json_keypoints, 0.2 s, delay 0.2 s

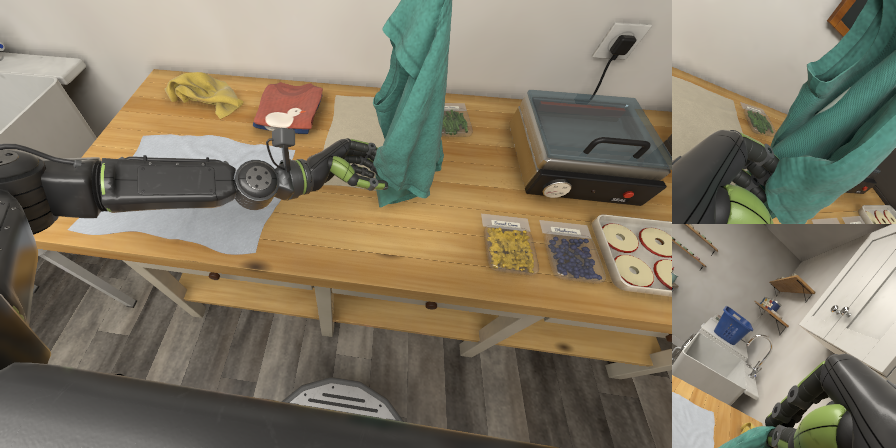R 553 -55 1292, 10 61 -79, 13 78 62, 0, tips 15 41 125, 23 52 126, 8 52 126, -12 47 121, -28 49 109. L 499 -18 1008, -7 -96 -27, -100 7 1, 34, tips 15 -22 125, 21 -71 125, 4 -72 125, -12 -72 122, -28 -74 110. Base. Head 8 56. Camera 107 10 1427, 54 8 -83, 14 -99 0
{"right": {"points": [541.0, -127.5, 1386.4, 552.0, -62.4, 1285.6, 554.6, -46.9, 1298.0], "thumb": [14.8, 40.6, 125.3], "index": [22.5, 51.8, 126.1], "middle": [8.1, 52.3, 126.3], "ring": [-12.5, 47.0, 121.4], "little": [-28.0, 48.9, 109.4]}, "left": {"points": [507.0, 97.7, 1041.1, 472.0, -15.7, 1008.6, 526.2, -19.4, 1008.3], "thumb": [14.7, -22.0, 124.5], "index": [20.9, -71.2, 125.2], "middle": [4.0, -71.5, 125.2], "ring": [-12.4, -71.8, 121.7], "little": [-27.5, -74.1, 109.5]}, "base": [0.0, 0.0, 0.000], "head": [0.141, 0.977]}

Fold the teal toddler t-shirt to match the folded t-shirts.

{"right": {"points": [540.8, -127.3, 1386.7, 551.7, -62.2, 1285.9, 554.3, -46.7, 1298.2], "thumb": [21.8, 86.5, 97.6], "index": [17.9, 25.9, 112.8], "middle": [4.8, 37.9, 118.5], "ring": [-12.4, 47.8, 121.8], "little": [-27.8, 49.5, 109.4]}, "left": {"points": [510.6, 97.9, 1043.2, 475.8, -14.7, 1007.7, 530.2, -18.2, 1007.6], "thumb": [14.5, -22.7, 124.7], "index": [20.9, -71.3, 125.2], "middle": [4.0, -71.6, 125.1], "ring": [-12.5, -71.8, 121.7], "little": [-27.4, -74.8, 109.5]}, "head": [0.139, 0.976]}
